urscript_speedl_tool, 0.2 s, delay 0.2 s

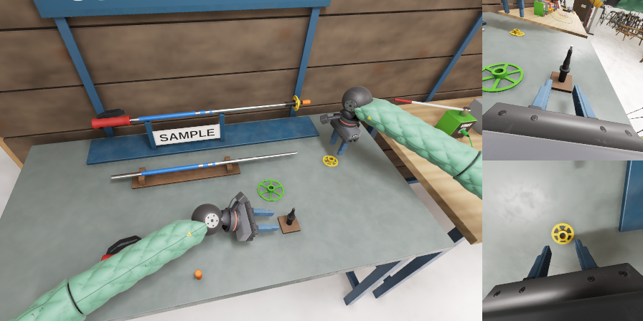R 382 700 713, 0 100 0, -27 0 96, 46. L 121 736 419, 92 34 20, 21 -1 -98, 40. Base. Camera 783, 3 74 67, 100 -3 0

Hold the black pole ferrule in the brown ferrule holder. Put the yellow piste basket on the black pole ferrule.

speedl(in_tool([0.001, 0.001, 0.049, 0.00, 0.00, 0.00]), a=5) # right
rq_move(148) # right
speedl(in_tool([0.001, 0.001, 0.050, 0.00, 0.00, 0.00]), a=5) # left
rq_move(162) # left
set_base([0.000, 0.000, 0.00])
